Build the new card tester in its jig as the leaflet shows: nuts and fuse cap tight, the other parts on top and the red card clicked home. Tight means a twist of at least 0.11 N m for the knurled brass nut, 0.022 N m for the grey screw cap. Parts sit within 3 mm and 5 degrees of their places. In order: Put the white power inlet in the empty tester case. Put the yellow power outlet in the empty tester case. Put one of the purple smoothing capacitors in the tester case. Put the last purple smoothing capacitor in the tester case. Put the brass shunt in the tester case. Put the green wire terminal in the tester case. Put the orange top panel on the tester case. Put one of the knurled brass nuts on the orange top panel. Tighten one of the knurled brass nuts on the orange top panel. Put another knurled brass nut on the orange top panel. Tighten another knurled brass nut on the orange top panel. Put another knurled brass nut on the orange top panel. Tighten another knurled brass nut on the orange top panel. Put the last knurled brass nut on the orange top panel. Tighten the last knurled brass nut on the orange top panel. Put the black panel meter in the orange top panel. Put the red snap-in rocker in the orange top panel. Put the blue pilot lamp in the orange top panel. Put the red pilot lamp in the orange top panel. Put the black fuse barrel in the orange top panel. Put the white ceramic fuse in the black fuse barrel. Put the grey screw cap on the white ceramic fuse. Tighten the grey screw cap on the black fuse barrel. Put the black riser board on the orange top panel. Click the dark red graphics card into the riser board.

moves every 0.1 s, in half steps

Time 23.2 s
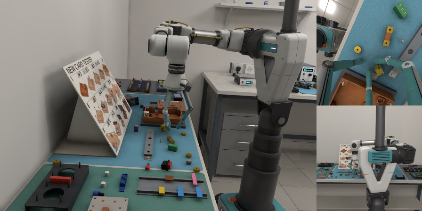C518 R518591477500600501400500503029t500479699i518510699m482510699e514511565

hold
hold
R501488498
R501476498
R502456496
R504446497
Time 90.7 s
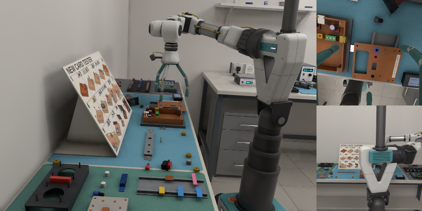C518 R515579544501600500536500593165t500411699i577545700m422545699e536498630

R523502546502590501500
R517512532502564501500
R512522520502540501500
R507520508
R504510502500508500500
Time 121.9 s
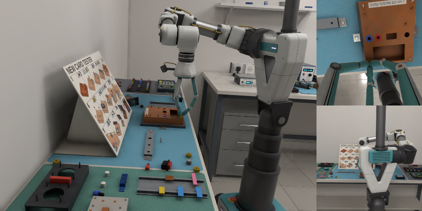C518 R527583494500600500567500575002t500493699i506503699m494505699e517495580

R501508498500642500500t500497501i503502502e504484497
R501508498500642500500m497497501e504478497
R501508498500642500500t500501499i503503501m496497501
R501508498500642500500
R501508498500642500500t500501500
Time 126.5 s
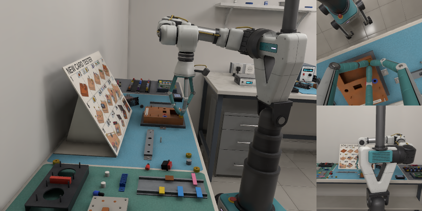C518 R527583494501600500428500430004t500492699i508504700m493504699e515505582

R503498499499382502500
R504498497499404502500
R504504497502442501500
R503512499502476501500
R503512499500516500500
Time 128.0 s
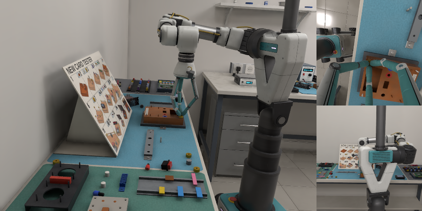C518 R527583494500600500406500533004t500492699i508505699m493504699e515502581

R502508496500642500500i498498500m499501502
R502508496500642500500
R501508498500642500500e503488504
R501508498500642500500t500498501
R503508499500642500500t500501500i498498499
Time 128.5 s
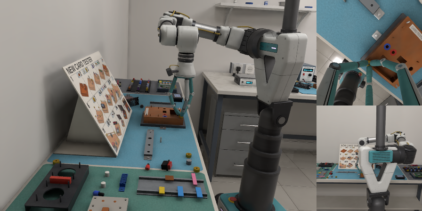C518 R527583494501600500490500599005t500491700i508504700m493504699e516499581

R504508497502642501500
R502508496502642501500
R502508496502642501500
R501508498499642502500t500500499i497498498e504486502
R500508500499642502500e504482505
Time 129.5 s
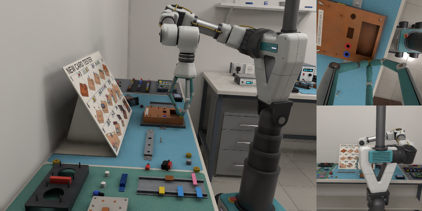C518 R527583494500600500593500463004t500491699i508504699m494504699e517492580

R500508500500642500500e506480497
R500508500500638500500t500500501i495498499m496501503e506478497
R500508500501620498500i494498499e505486496
R503506499501598498500m495501503
R502508501501562498500
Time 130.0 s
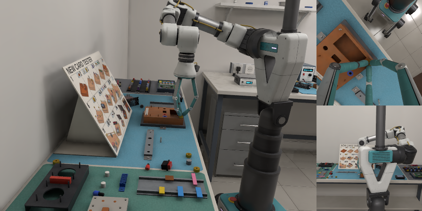C518 R527583494500600500536500407004t500491700i508503700m493503699e519487579

Rt500501499i494499498
Rm496503502
R500508500502504501500
Rt500501500i495499498m496503503
Rt500501500i495499498
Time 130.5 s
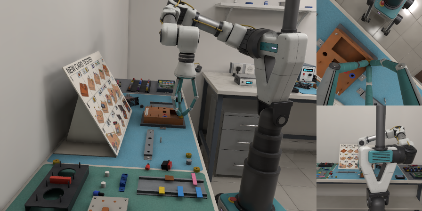C518 R527583494500600500523500403004t500491700i507504700m493503699e519486579

R500506500
R500500500t500502499
R500496500500498500500
R501494498500476500500t500501500i495499498
R503496499500448500500t500499501i501500501m495503502
R503498499500412500500i503500501m500500499
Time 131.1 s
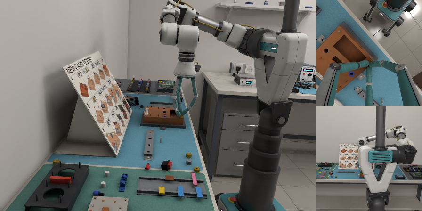C518 R527583494500600500535500406004t500492700i504504698m489506702e519487579

R503498499500386500500m503498498
R503498499500370500500
R503498499500364500500i501501500e493520505
R503498499500362500500
R503498499500360500500m501500499
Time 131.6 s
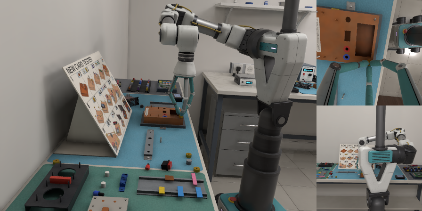C518 R527583494500600500592499461004t500491700i507504699m492504700e518491580

R503500499499360502500
R501498498499360502500
R501498498499360502500
R504498497502360501500e496516503
R504500497502360501500
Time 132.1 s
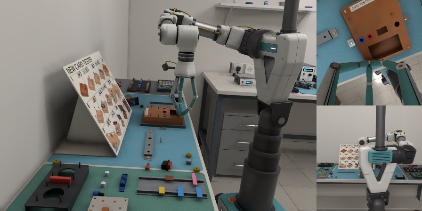C518 R527583494500600500581500559004t500491700i507504699m493504699e516497581

R504498497500360500500
R503498499500362500500
R500498500500362500500e497518510
R503498499500360500500
R504500497500360500500
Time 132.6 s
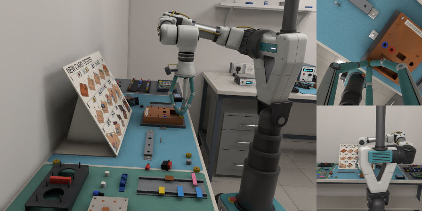C518 R527583494500600500481500598004t500491700i507504699m493504699e516500581

R504500497500360500500e498514504
R501498498500360500500
R503498499500360500500
R503498499500360500500
R503500499500362500500
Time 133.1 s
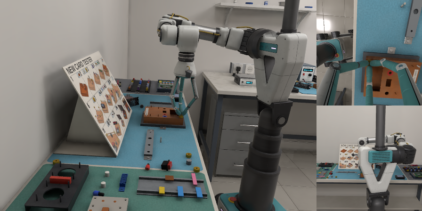C518 R527583494500600500406500534004t500491700i507504699m493504699e515503581

R501498498500362500500e499510506
R504498497500360500500
R503498499500360500500
R503498499500360500500
R501498498500364500500
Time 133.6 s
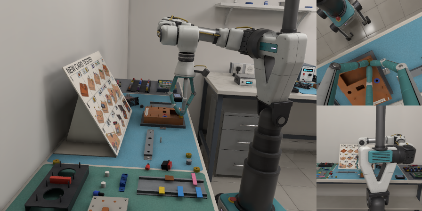C518 R527583494500600500422500437004t500491700i507504699m493504699e515506582

R502498496500382500500e499508502
R504500497500406500500
R503506499500442500500
R503512499500474500500
R503512499500516500500
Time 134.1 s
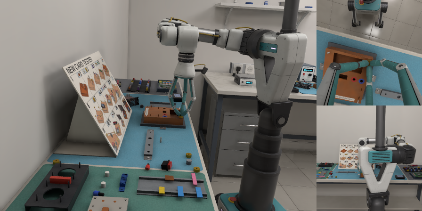C518 R527583494500600500475500403004t500491700i507504699m493504699e515507582

R503508499502550501500
R503508499502590501500m500500501
R503508499500616500500i500500501e501496503
R503508499500634500500t500500499e501496507
R503508499500640500500e502492501
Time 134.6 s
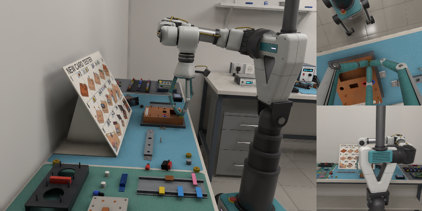C518 R527583494500600500424499435003t500491700i507504699m493504699e515506582

R503508499501642498500e501494503
R503508499501642498500
R503508499500642500500i501502502m499499502
R503508499500642500500t500500501
R503508499500642500500
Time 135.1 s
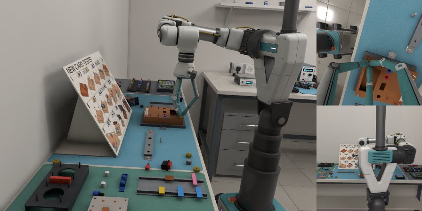C518 R527583494500600500402500522003t500491699i507503699m493505699e515504581

R503510499500642500500e502492501
R503510499500642500500i502502501
R504510497500640500500
R504510497500640500500i502503501
R502510496500642500500e501494503
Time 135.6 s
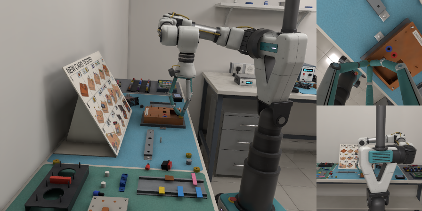C518 R527583494500600500478500598004t500491700i507504699m493505700e516501581

R502510496500642500500m498498501e502488505
R501510498500642500500
R501510498500642500500m498497501
R501508498500642500500
R501508498500642500500m497497501
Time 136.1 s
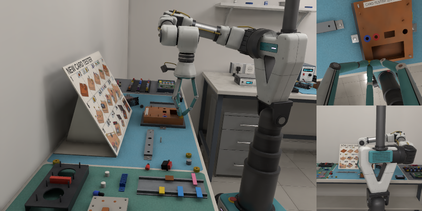C518 R527583494500600500565500576004t500491700i507504699m494505699e516498581

R501508498500642500500m497496501e504484502
R501508498500642500500
R501508498502642501500
R501508498502642501500m496496501
R501508498502642501500i501504502
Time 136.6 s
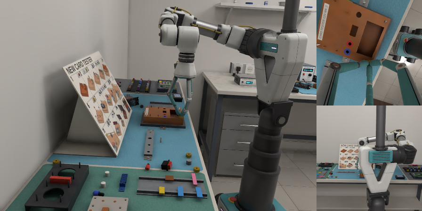C518 R527583494500600500597500474003t500491700i507503699m494504699e517494580

R500508500500642500500
R500508500500638500500e504484502
R500508500500622500500t500501499m496498501e504484502
R500508500502598501500e504484497
R500508500502562501500m496498501
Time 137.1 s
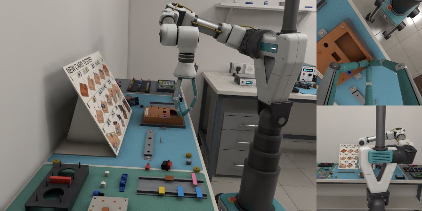C518 R527583494500600500537500407003t500492699i507503699m492503699e518490580

Ri503504501
Rm497500501
Ri503505501
R503508499500502500500i502504502m498502502
R503506499t500499501
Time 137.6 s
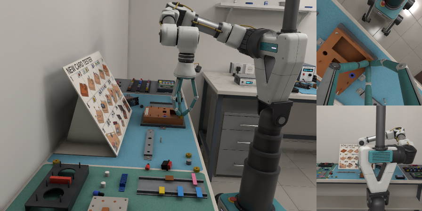C518 R527583494500600500525500403003t500492699i507504699m492502699e518489579

R503500499m498502502
R503496499500498500500m498503502
R503494499500476500500
R503496499500448500500m498504501
R503496499500412500500i500498499m501501499
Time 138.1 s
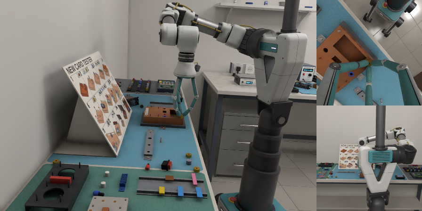C518 R527583494500600500531500405008t500491700i509508701m490504701e518490580

R503498499500386500500i499497499m502500499
R501498498500370500500m502499499
R503500499502364501500e495520504
R501498498499362502500
R504498497499360502500
